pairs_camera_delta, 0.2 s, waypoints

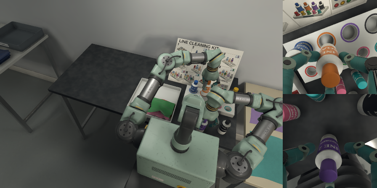R 347 162 1002, 0 65 76, 15 75 -64, 60, tips 0 -38 146, 33 18 146, -33 19 147. L 412 -52 1119, 12 59 80, 98 8 -21, 38, tips 0 26 146, 24 -14 146, -23 -13 146. Base. Camera 946, 0 -65 -76

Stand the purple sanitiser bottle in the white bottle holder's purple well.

R: position x=+0 y=+0 z=+0 rotation rx=+0.0 ry=+0.2 rz=-0.1 grip=+1 thumb thumb_x=+0 thumb_y=+0 thumb_z=+0 index index_x=-1 index_y=+0 index_z=+0 middle middle_x=+0 middle_y=+0 middle_z=+0 | L: position x=+11 y=-7 z=+18 rotation rx=+0.2 ry=+0.1 rz=-0.1 grip=-15 thumb thumb_x=+1 thumb_y=-17 thumb_z=-7 index index_x=-24 index_y=+15 index_z=-13 middle middle_x=+21 middle_y=+12 middle_z=-11 | base forward=+0 left=-1 turn_left=+0.0
